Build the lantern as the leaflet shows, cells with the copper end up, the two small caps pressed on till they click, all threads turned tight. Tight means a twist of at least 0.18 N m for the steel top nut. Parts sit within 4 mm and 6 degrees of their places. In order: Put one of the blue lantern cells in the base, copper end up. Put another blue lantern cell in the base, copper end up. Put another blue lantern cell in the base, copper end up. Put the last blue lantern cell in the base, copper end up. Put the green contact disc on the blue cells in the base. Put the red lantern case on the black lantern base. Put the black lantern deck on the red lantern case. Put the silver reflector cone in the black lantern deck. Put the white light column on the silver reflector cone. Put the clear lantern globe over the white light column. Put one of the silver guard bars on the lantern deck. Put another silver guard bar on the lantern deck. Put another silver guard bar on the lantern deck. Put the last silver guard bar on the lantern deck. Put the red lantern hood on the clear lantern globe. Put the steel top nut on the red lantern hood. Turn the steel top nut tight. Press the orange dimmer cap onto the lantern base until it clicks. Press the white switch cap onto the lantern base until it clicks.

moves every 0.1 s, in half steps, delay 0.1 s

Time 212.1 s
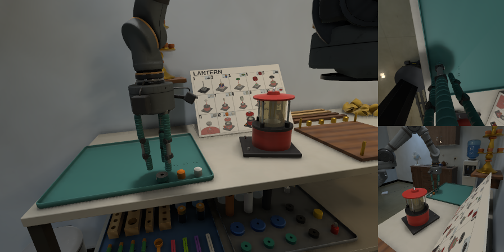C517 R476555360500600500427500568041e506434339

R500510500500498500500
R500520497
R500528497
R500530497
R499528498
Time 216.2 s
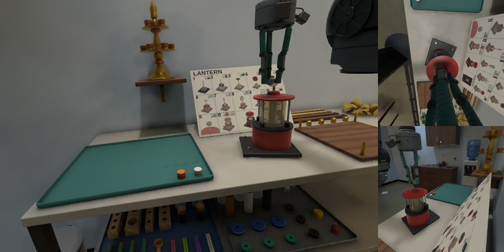C517 R560510396500600500420500561030e568413342

R500500500500500500500
hold
hold
R506502505
R514504510
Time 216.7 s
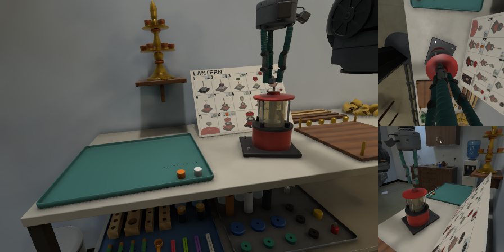C517 R560510396500600500420500561030e568413342

R516508513
R515510511
R509512506
R501512502
R499510498
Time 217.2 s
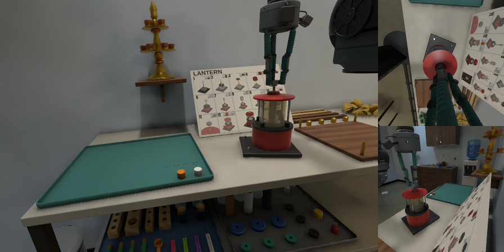C517 R563513399500600500420500561030e569413345

R499508498
R500504500
hold
hold
R500504500
R500508500
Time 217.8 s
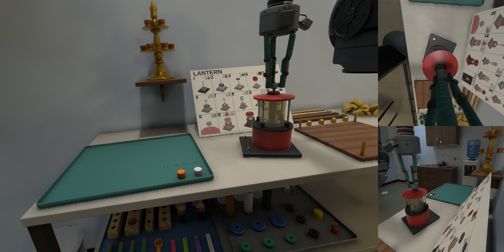C517 R563514399500600500420500561030e569414346

R500508500
hold
R497506500
hold
hold
R497506500500544500500e486502500
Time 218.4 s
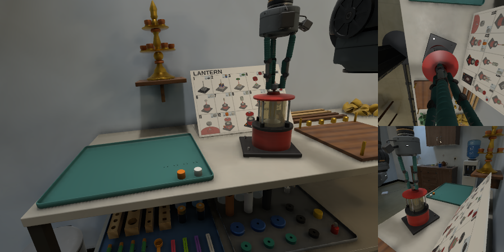C517 R563515399500600500420500561030e569414346

R497506500498590501500
R497506500498608501500
R497506500500608500500
R497506500498608501500
R497506500498608501500
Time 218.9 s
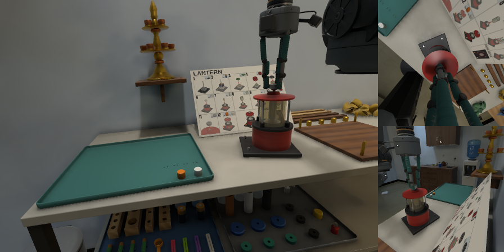C517 R563515399500600500500500600030e565414346

R497506500498608501500
R497506500500608503500
R497506500500610500500
R497506500498610501500
R497506500500608503500
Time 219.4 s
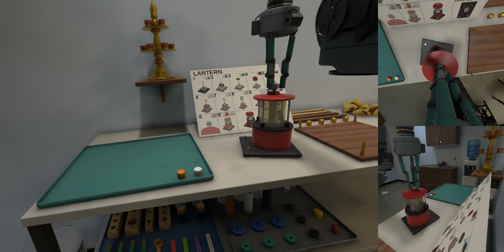C517 R563515399500600500585500553030e561415345

R497506500500608500500
R497506500498610501500
R497506500500610503500
R497506500501608502500
R497506500500608500500
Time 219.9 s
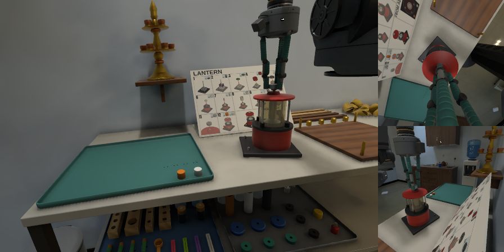C517 R563515399500600500590500457030e559416345

R497504500498608501500
R497504500500610503500
R497504500500610503500
R497504500498608501500
R497504500500608500500
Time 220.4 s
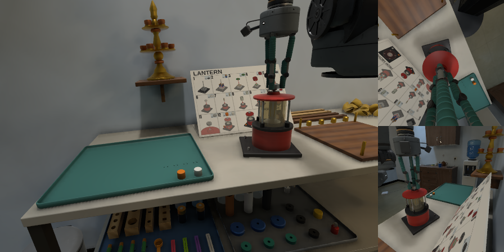C517 R563515399500600500512500401030e557417345

R497504500500608500500
R497504500498610501500
R497504500500610503500
R497504500500608500500
R497504500500608500500
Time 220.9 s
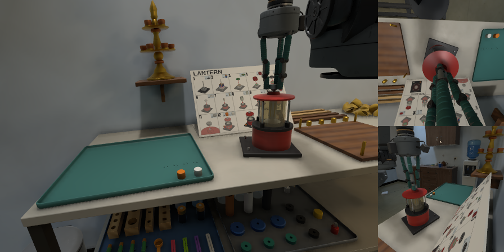C517 R563515399500600500422500437030e556418344

R497504500500608503500
R497504500498602501500
R497504500500564500500
R497504500500524500500
hold
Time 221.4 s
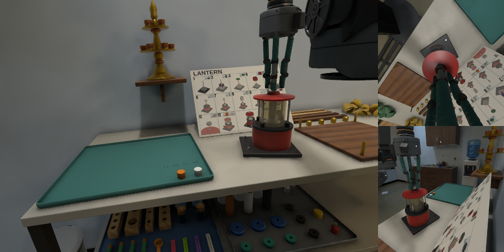C517 R563515399500600500400500500030e555419344

hold
R497504500500500500510
hold
hold
hold
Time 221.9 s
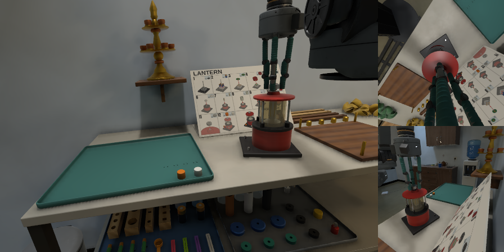C517 R563516399500600500400500500040e555419344

R501500502500494500500
R501500502500456500500
R500500500500412500500
R500500500500394500500
R500500500500390500500
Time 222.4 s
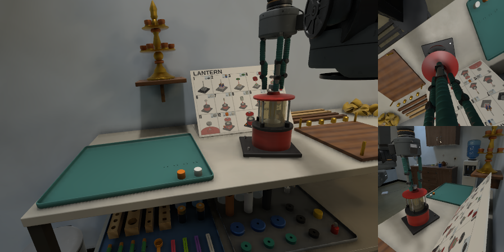C517 R563516399500600500414500450040e556418344

R500500500500390500500
R500500500500390500500
R500500500500390500500
R500500500500392500500
R500500500500392500500
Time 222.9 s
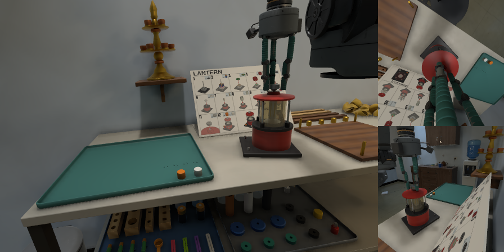C517 R563516399500600500499500400040e557417345

R500500500500390500500
R500500500500390500500
R500500500500390500500
R500500500500390500500
R500500500500392500500
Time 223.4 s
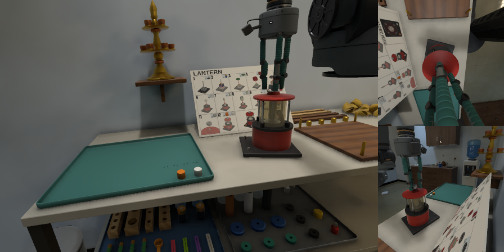C517 R563516399500600500585500448040e559416345

R500500500500392500500
R500500500500390500500
R500500500500390500500
R500500500500390500500
R502500499500392500500
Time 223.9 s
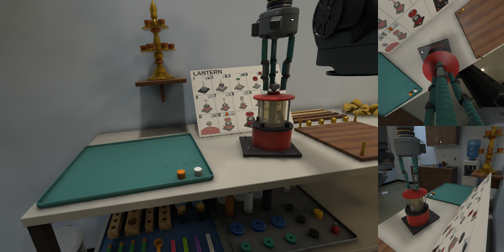C517 R563516399500600501589500546040e561415345

R502500499500392500500e505500504
R500500500499390498500
R498500501499390498500
R500500500500390500500
R502500499500392500500
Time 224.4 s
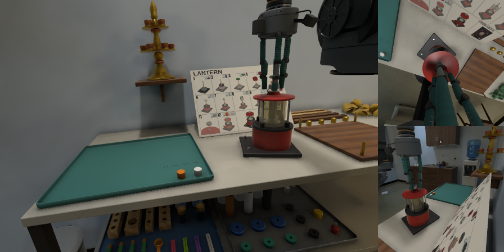C517 R563516399500600500507500600040e564414346

R502498499500392500500
R500498500500390500500
R500500500500390500500
R500500500500398500500
R500500500500436500500
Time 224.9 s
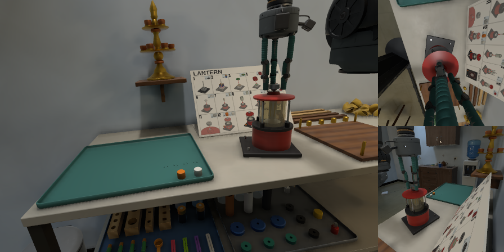C517 R563515399500600500419500559040e568414346

hold
hold
R500500500500500500483
hold
hold
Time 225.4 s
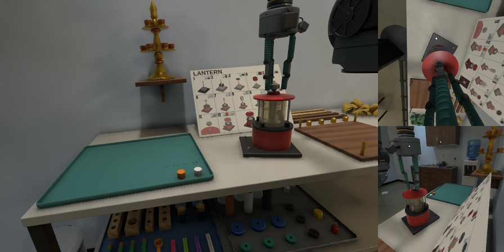C517 R563515399500600500413500550037e568414346

hold
hold
hold
R497500500500508500492
R497500500500544500500
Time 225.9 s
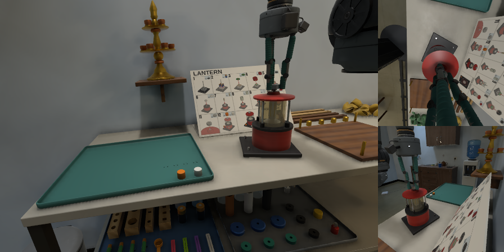C517 R563515399500600500417500556030e568414346

R497500500498584501500
R497500500498602501500
R497500500501606502500
R497500500501606502500
R497500500498606501500
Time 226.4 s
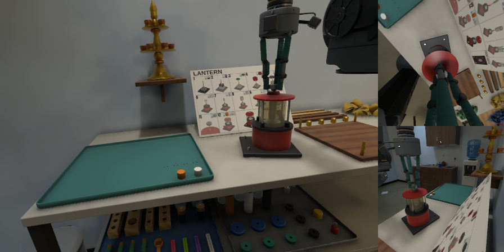C517 R563515399500600501486500599030e565414345

R497500500498606501500
R497500500500606503500
R497500500501606502500
R497500500501606502500
R497500500500606503500
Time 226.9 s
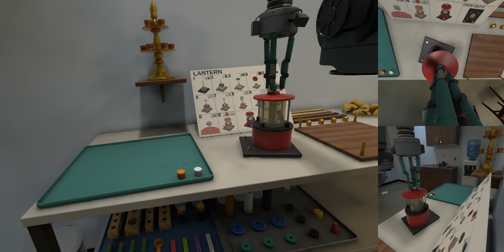C517 R563515399500600500575500566030e562415345

R497500500500606503500
R497500500501606502500
R497500500500606500500
R497500500501606502500
R497500500501606502500
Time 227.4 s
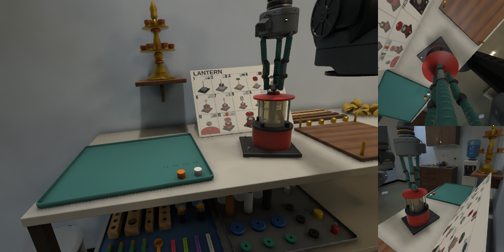C517 R563515399500600500597500474030e559416345

R497500500498606501500
R497500500500606500500
R497500500501606502500
R497500500501606502500
R497500500500606500500
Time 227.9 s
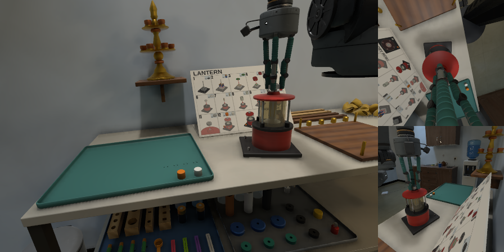C517 R563516399500600500531500405030e557417345

R497500500498606501500
R497500500501606502500
R497500500501606502500
R497500500500606503500
R497500500498604501500
